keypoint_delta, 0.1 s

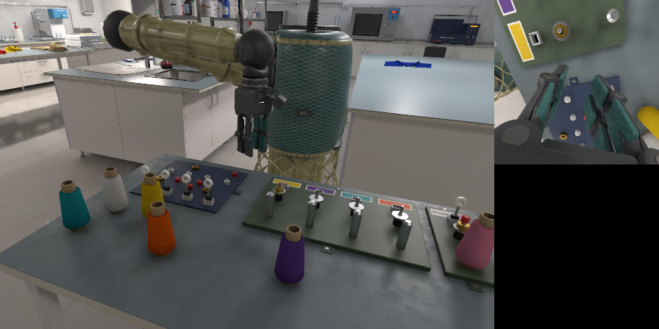R 21 292 732, 0 100 0, -77 0 -64, 34. Camera 455, 1 43 90, 100 -3 0

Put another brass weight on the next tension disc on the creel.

R449506510498500501498500501
